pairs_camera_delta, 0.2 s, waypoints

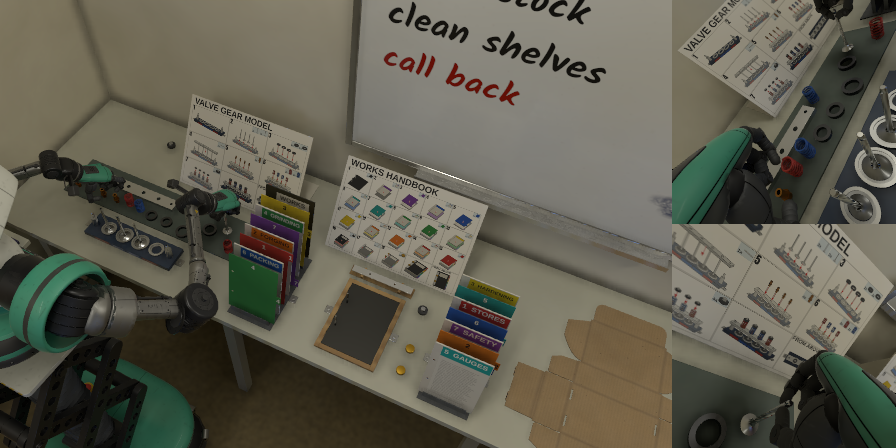R -330 -29 1855, 1 55 83, 64 -65 42, 0, tips 18 35 106, 19 52 108, 7 44 63, -10 41 57, -22 41 52. L -692 -84 1875, -2 59 81, -82 45 -35, 27, tips 16 -18 107, 16 -76 107, 7 -44 74, -10 -41 66, -22 -39 59. Base. Camera 1576, 3 -60 -80

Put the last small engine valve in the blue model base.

R: position x=-31 y=-3 z=-18 rotation rx=-1.8 ry=-4.0 rz=-2.7 thumb thumb_x=+1 thumb_y=+5 thumb_z=-2 index index_x=+1 index_y=-4 index_z=-2 middle middle_x=+0 middle_y=+0 middle_z=+0 ring ring_x=+0 ring_y=+2 ring_z=-1 little little_x=+0 little_y=+1 little_z=-1 | L: position x=+0 y=+0 z=+0 grip=-1 thumb thumb_x=+0 thumb_y=+0 thumb_z=+0 index index_x=+0 index_y=+0 index_z=+0 middle middle_x=+0 middle_y=+0 middle_z=+0 ring ring_x=+0 ring_y=+0 ring_z=+0 little little_x=+0 little_y=+0 little_z=+0 | base forward=+0 left=+0 turn_left=+0.0
